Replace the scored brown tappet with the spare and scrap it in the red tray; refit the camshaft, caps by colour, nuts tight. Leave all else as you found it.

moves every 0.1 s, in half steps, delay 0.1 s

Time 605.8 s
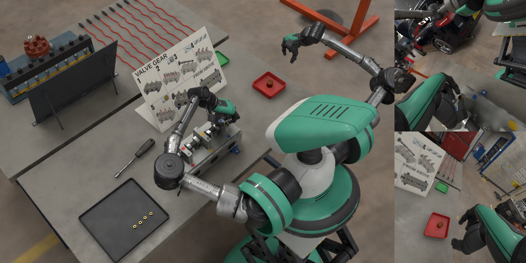C553 R588786565500600500457500590023t515521625i515573625m506544574r490540566l479539559e670772511 L519811494500600500404500473008t517469606i518436608m506457574r490459566l479461560e470766412

Li500501500
Li500501500
L498486499
L498470499
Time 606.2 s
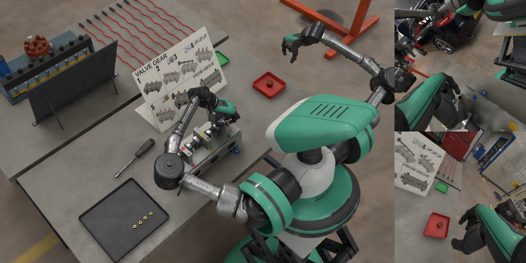C553 R588786565500600500457500590023t515521625i515573625m506544574r490540566l479539559e670772511 L519810494500600500404500473008t518470606i518437608m506457574r490459566l479461560e470766412

L485462484500490500500
L467464464500476500500
L446472444500462500500
L433484428500452500500e479494385
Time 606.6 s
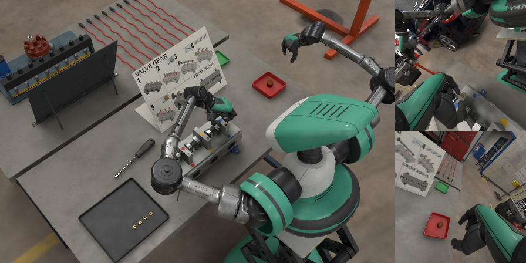C553 R588787566500600500457500590023t515521625i515573625m506544574r490540566l479539559e670772511 L512802488500600500410500457008t518470606i518437608m506457574r490459566l479461560e466763401

L425492421500446500500e487498369
L425496421500446500500e498506373
L426498423498446499500e510514378
L427500421498444499500e520520384
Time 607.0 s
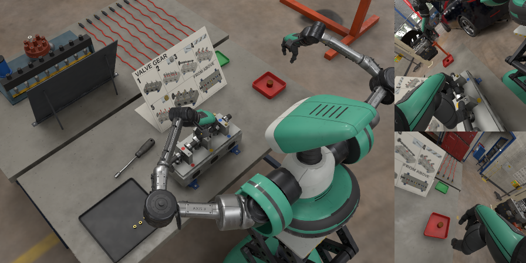C553 R588786565500600500457500590023t515521625i515573625m506544574r490540566l479539559e670772511 L496802471500600501434501425008t518470606i518437608m506457574r490459566l479461560e465765373

L425500421499444502500
L424500423499446502500
L424498423498446499500
L425500421498446499500
